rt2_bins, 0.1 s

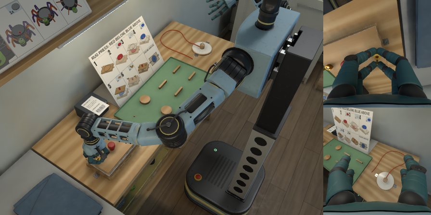R 416 -349 299, 69 46 -56, 52 -85 -5, 112, tips 19 -66 131, 19 66 131, -19 66 131, -19 -66 131. L 414 600 97, 0 0 -100, 33 94 0, 0, tips 19 6 130, 19 -8 130, -19 -7 131, -19 7 131. Base. Camera -142 972 1141, 36 -54 -76, -83 -55 0

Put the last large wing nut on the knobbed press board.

0 128 128 128 128 128 128 0 128 128 128 128 128 128 128 128 128 128 128 128 128 128 126 128 128 128 254 128 128 128 128 128 128 128 128 128 128 128 128 128 128 128
